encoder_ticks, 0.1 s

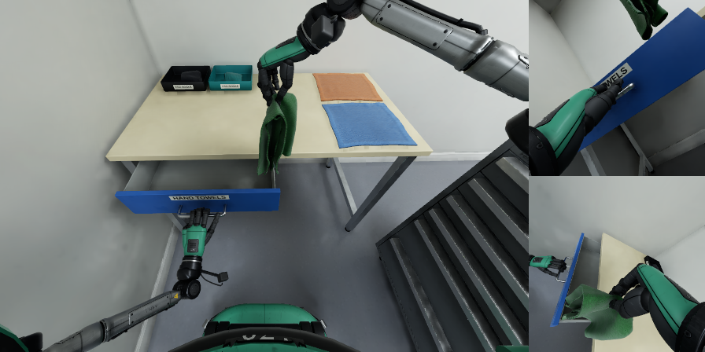R joints 98 32 -79 81 105 -64 -24, 570 -18 1054, 1 7 -100, 34 94 7, 3, tips 12 34 125, 21 50 126, 5 53 128, -12 47 122, -28 49 109. L joints 10 36 -63 73 -101 -66 145, 447 208 654, 86 0 -51, -51 2 -86, 0, tips 64 -96 79, 24 -85 107, 5 -84 111, -13 -82 107, -24 -37 54. Torso joints 250. Base. Head 0 44. Camera 135 -1 1296, 63 0 -78, 0 -100 0
3158,2417,1152,2966,3239,1321,1778,3,12,34,125,21,50,126,5,53,128,-12,47,122,-28,49,109,2162,2454,1335,2875,898,1293,3699,0,64,-96,79,24,-85,107,5,-84,111,-13,-82,107,-24,-37,54,250,0,0,2048,2049,2548

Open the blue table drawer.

3160,2419,1152,2972,3237,1321,1784,0,21,78,102,18,26,113,5,36,118,-12,47,122,-28,49,109,2128,2467,1326,2891,882,1246,3706,0,64,-96,79,23,-80,105,5,-84,111,-13,-79,106,-24,-38,55,250,0,0,2048,2048,2548
